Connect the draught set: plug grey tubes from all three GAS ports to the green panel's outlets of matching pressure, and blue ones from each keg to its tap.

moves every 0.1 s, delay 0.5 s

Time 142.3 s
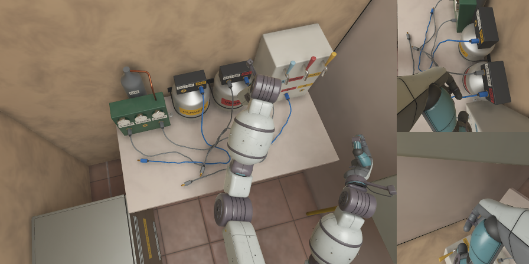C569 R641722334489475596563573526017t524532633i525585636m509554593e602788190 L557735392550558565560423523017t524468633i525416635m509446593e528746270

B500528531
B500530535
B500533538
B500535541
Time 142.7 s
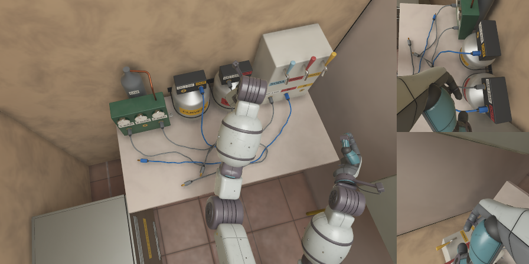C569 R628722336485475596562573529017t524532633i525585636m509554593e597788191 L542735390547558567559423525017t524468633i525416635m509446593e520746268

B500538543
B500539544
B499540545
B499540546
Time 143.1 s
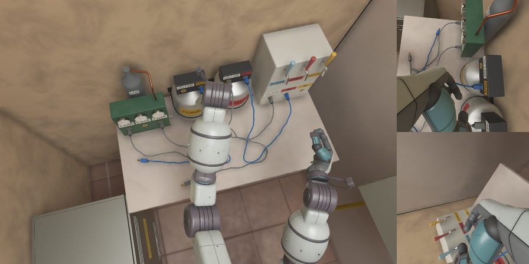C569 R600722340477475594559573534017t524532633i525585636m509554593e583788192 L509735385541558571557423531017t524468633i525416635m509446593e500746262

B500541547
B500540546
B500539545
B500538543
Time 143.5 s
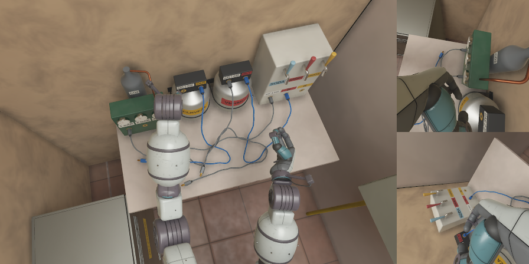C569 R563722340465475590555573541017t524532633i525585636m509554593e564788191 L467735374532558575552423537017t524468633i525416635m509446593e474746251

B500536541
B500534538
B500531536
B500528532
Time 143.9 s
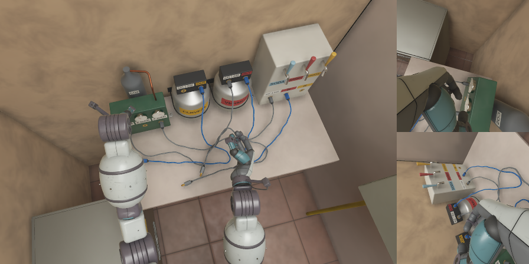C569 R523722335454475585549573548017t524532633i525585636m509554593e544788188 L423735356522558579547423544017t524468633i525416635m509446593e446746235

B500525528
B500522524
B500518520
B500513515
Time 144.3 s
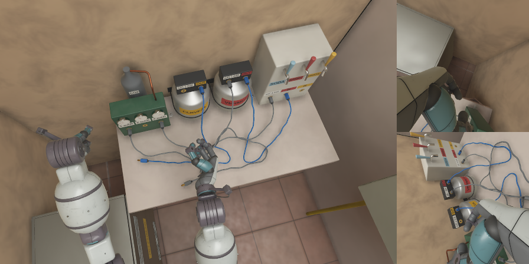C569 R489722327444475579543573553017t524532633i525585636m509554593e527788183 L388735336512558581541423549017t524468633i525416635m509446593e424746218

B500509510
B500504506
hold
hold
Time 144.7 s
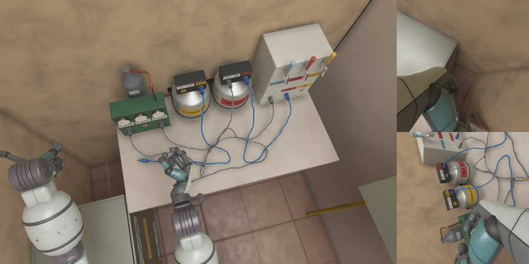C569 R467722319438475574539573557017t524532633i525585636m509554593e515788178 L365735320506558581538423552017t524468633i525416635m509446593e409746204

hold
hold
hold
R506507502496495495500e526512526
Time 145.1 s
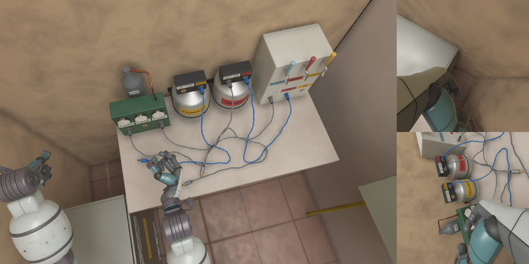C569 R459722315436475573537573558017t524532633i525585636m509554593e510788175 L357735314504558582536423553017t524468633i525416635m509446593e404746198

R513513505492490491500e553522553
R518517508490486489500e569522569
R517517508490484489500e571514570
R516516507491483490500e573506570
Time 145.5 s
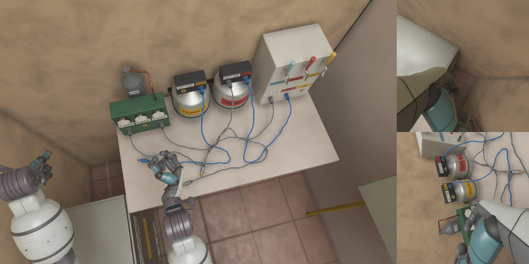C569 R460722316436475573537573558017t524532633i525585636m509554593e511788176 L358735314504558581536423553017t524468633i525416635m509446593e404746199

R514515506491483490500e575497568
R513516506490482491500e575490565
R514515507490481492500e572483559
R515518508490481494500e559483544
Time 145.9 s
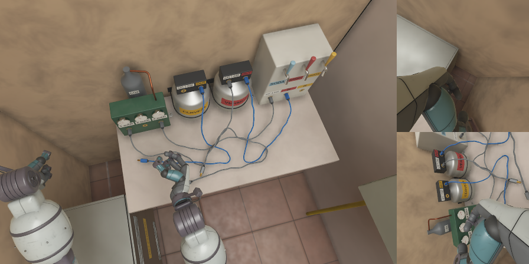C569 R464728317425490565538575555017t524532633i525585636m509554593e527794191 L358735314504558581536423553017t524468633i525416635m509446593e404746198

R515518508490481495500
R513517507491480496500
R513517507492480497500
R513519508493480499500
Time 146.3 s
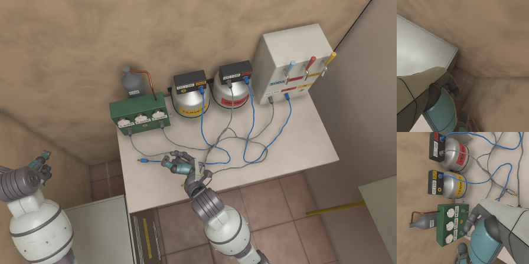C569 R469735319412507546534577554017t524532633i525585636m509554593e556794217 L358734314504558582536423553017t524468633i525416635m509446593e404746198

R513519508494479501500
R513520508496479503500
R513520508497480504500
R513522508499480505500
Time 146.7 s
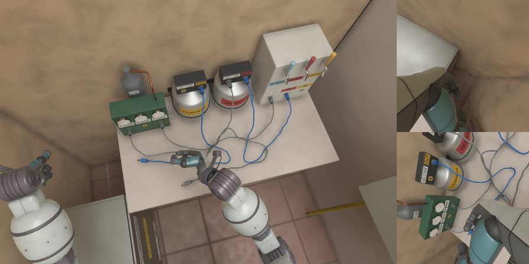C569 R474743320404517521526582551017t524532633i525585636m509554593e575788231 L358735314504558581536423553017t524468633i525416635m509446593e404746198

R512521508501480506500
R511521507503481507500
R511520507504482507500
R510520507506483507500
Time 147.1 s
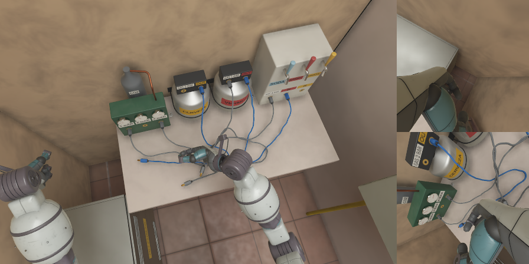C569 R479750322402516491509586550017t524532633i525585636m509554593e584785235 L358735314504558581536423553017t524468633i525416635m509446593e404746198

R509519506507483508500
R508519505508483508500
R508518505509484508500
R508517505511485507500
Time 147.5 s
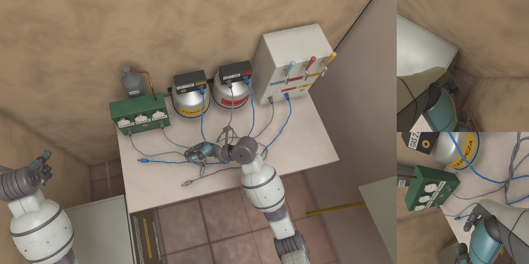C569 R484758324407508465487585552017t524532633i525585636m509554593e589783237 L358735314504558581536423553017t524468633i525416635m509446593e404746198

R507517505512485507500
R507515505512485507500
R506516504513486507500
R506515504514486507500
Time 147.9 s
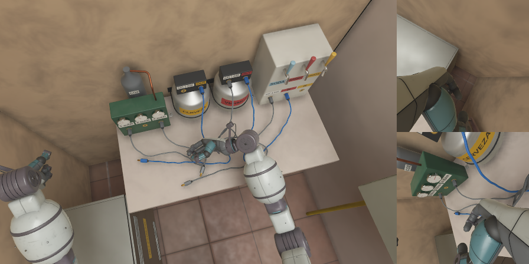C569 R489766325418503443465577554017t524532633i525585636m509554593e589781240 L358735314504558581536423553017t524468633i525416635m509446593e404746198

R506515504514486506500
R506513504514487505500
R506514503515487505500
R506514503515487505500
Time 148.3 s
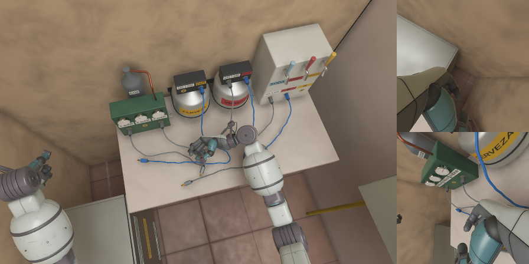C569 R493772327431505428446563556017t524532633i525585636m509554593e587778245 L358735314504558581536423553017t524468633i525416635m509446593e404746198

R506514503516488505500
R506514503516488504500
R506514502516488503500
R505513502517488503500
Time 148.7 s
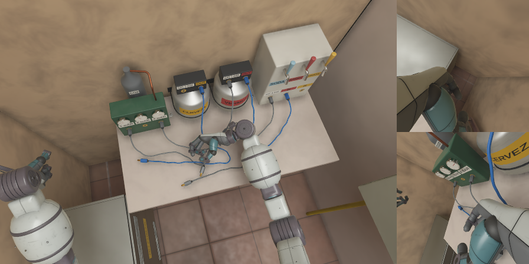C569 R496779328445515418431546555017t524532633i525585636m509554593e584775251 L358735314504558581536423553017t524468633i525416635m509446593e404746198

R505515501517489503500
R505515501517489503500
R505515501517489502500
R505515501518490502500
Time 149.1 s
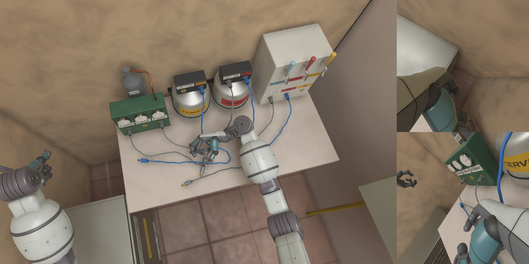C569 R499785329458531414418529550017t524532633i525585636m509554593e581771256 L358735314504558581536423553017t524468633i525416635m509446593e404746198

R504515500518490502500
R503516499518491502500
R502514499517492501500
R502510499511495501500
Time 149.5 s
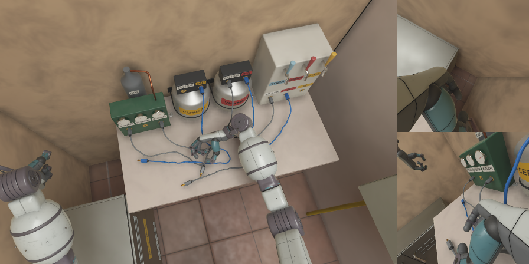C569 R501792330470550419410514542017t524532633i525585636m509554593e581768259 L358735314504558581536423553017t524468633i525416635m509446593e404746198

R501503500
R500500501501500500500
hold
R500501498
